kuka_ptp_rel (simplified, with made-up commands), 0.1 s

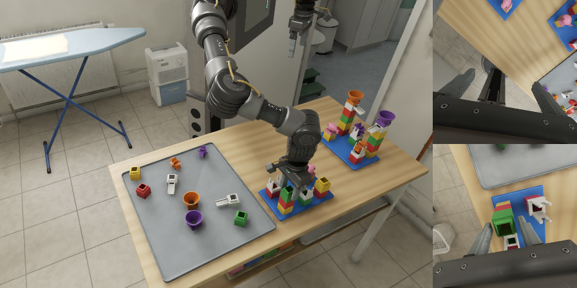R joints 69 51 -90 79 -71 -10 58, 514 -444 124, 0 0 -100, -85 52 -1, 50. L joints 122 -4 -97 126 -63 21 -137, 317 -11 412, 0 0 -100, 0 -100 0, 110. Torso joints 918. Base. Camera 656 -1144 953, -39 62 -68, 85 53 1

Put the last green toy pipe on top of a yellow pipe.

R: PTP_REL {A1 0.90, A2 1.22, A3 0.29, A4 1.14, A5 -1.29, A6 0.80, A7 -0.96}
